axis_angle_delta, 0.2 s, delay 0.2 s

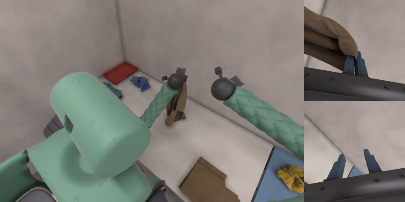R 716 -126 591, 85 -1 -53, 48 -42 77, 45. L 793 190 465, 85 30 -42, 40 13 91, 4. Base. Camera 19 -218 1124, 52 45 -73, 65 -76 0

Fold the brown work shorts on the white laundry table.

right position: 0.0 0.0 0.0
left position: 0.0 0.0 0.0; rotation: -0.94 -0.33 0.13 0.2; gripper: 0.2
base: 0.0 0.0 0.0
